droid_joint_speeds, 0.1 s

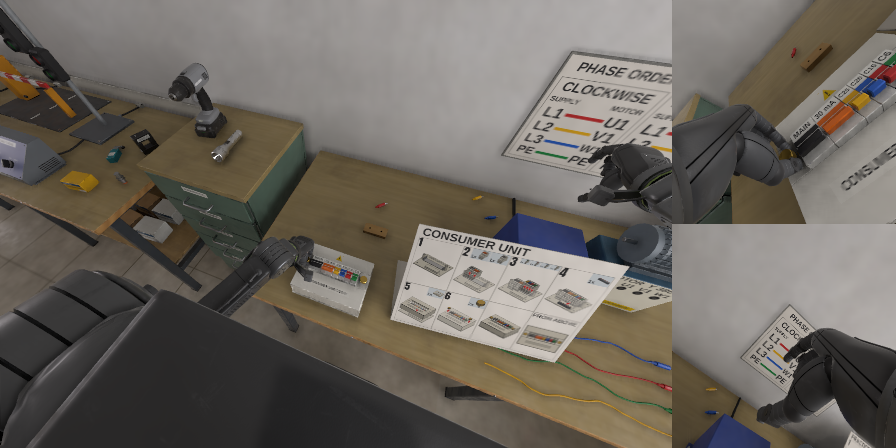R joints 73 69 -71 119 32 -57 64, 583 -275 1192, 46 0 -89, 89 0 46, 42, tips 13 2 104, 13 77 105, 5 37 63, -8 34 56, -18 33 50. L joints -16 27 -12 118 7 -60 24, 393 228 855, 0 0 -100, -100 2 0, 5, tips 17 -27 104, 13 -51 105, 6 -38 53, -8 -36 47, -19 -35 43. Torso joints 847. Base. Head 22 55. Camera 119 26 1507, 53 22 -82, 37 -93 0

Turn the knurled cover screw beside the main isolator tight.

[0.00, 0.00, 0.00, 0.00, 0.00, 0.00, 0.00, 0.48, 0.000, 0.000, 0.000, 0.000, 0.000, 0.000, 0.000, 0.000, 0.000, 0.000, 0.000, 0.000, 0.000, 0.000, 0.000, 0.04, 0.18, -0.07, -0.02, 0.24, 0.09, -0.20, 1.00, 0.000, 0.000, 0.000, 0.000, 0.000, 0.000, 0.000, 0.000, 0.000, 0.000, 0.000, 0.000, 0.000, 0.000, 0.000, 0.000, 0.000, 0.000, 0.00, 0.00, 0.00]
